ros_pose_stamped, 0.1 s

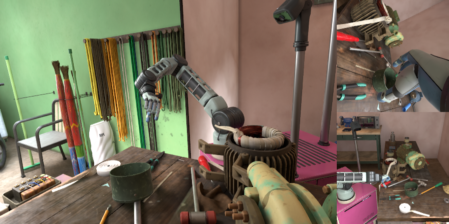R 691 134 188, 27 39 -88, -33 89 30, 46, tips 13 -1 105, 13 79 106, 5 37 62, -8 34 55, -18 33 50. Camera 780 979 419, -18 -95 -24, -98 20 -7
pose: {position: {x: 0.6912, y: 0.1345, z: 0.1878}, orientation: {x: -0.142, y: 0.958, z: 0.181, w: 0.170}}
gripper: {position: 0.0464}
thumb: {thumb_x: 0.0129, thumb_y: -0.0010, thumb_z: 0.1045}
index: {index_x: 0.0128, index_y: 0.0793, index_z: 0.1055}
middle: {middle_x: 0.0052, middle_y: 0.0367, middle_z: 0.0623}
ring: {ring_x: -0.0083, ring_y: 0.0336, ring_z: 0.0553}
little: {little_x: -0.0180, little_y: 0.0328, little_z: 0.0500}

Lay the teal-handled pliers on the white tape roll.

pose: {position: {x: 0.7045, y: 0.1425, z: 0.1487}, orientation: {x: -0.253, y: 0.937, z: 0.148, w: 0.191}}
gripper: {position: 0.0461}
thumb: {thumb_x: 0.0129, thumb_y: -0.0009, thumb_z: 0.1045}
index: {index_x: 0.0129, index_y: 0.0795, index_z: 0.1058}
middle: {middle_x: 0.0052, middle_y: 0.0367, middle_z: 0.0624}
ring: {ring_x: -0.0084, ring_y: 0.0334, ring_z: 0.0556}
little: {little_x: -0.0179, little_y: 0.0328, little_z: 0.0501}
